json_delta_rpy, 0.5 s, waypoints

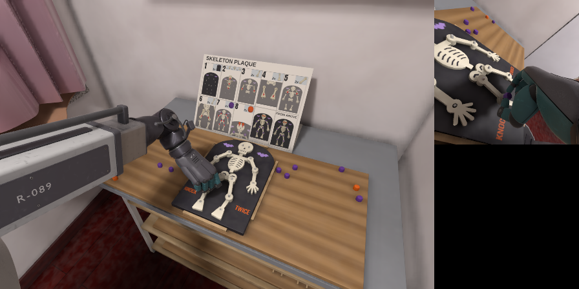R 566 53 813, 0 -1 -100, 18 -98 1, 0, tips 18 33 104, 18 61 104, 7 35 82, -8 30 74, -17 32 66. Base. Camera 297 -323 1382, 49 57 -66, 72 -69 -6

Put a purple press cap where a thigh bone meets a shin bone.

{"arm": {"position": {"x": -0.4, "y": -0.7, "z": -8.1}, "thumb": {"thumb_x": -0.1, "thumb_y": 1.1, "thumb_z": -0.7}, "index": {"index_x": -0.1, "index_y": -1.4, "index_z": -0.6}, "middle": {"middle_x": -0.2, "middle_y": 0.2, "middle_z": 0.7}, "ring": {"ring_x": -0.2, "ring_y": -0.1, "ring_z": -1.2}, "little": {"little_x": 0.3, "little_y": 0.4, "little_z": 0.9}}}
